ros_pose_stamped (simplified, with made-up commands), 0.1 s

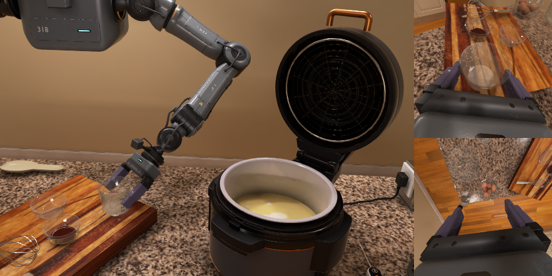R 541 -374 516, 0 0 -100, 0 100 0, 94. L 422 233 97, 55 -61 -57, -74 -67 0, 94. Camera 1234 510 669, -90 -4 -43, -5 100 3
right_pose: {position: {x: 0.5406, y: -0.3743, z: 0.5163}, orientation: {x: 0.000, y: -1.000, z: 0.000, w: 0.000}}
right_gripper: {position: 0.0940}
left_pose: {position: {x: 0.4219, y: 0.2331, z: 0.0966}, orientation: {x: 0.809, y: -0.359, z: 0.425, w: 0.188}}
left_gripper: {position: 0.0940}

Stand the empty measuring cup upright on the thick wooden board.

right_pose: {position: {x: 0.5406, y: -0.3741, z: 0.5162}, orientation: {x: 0.000, y: -1.000, z: 0.000, w: 0.000}}
left_pose: {position: {x: 0.4036, y: 0.2534, z: 0.1206}, orientation: {x: 0.809, y: -0.359, z: 0.426, w: 0.188}}
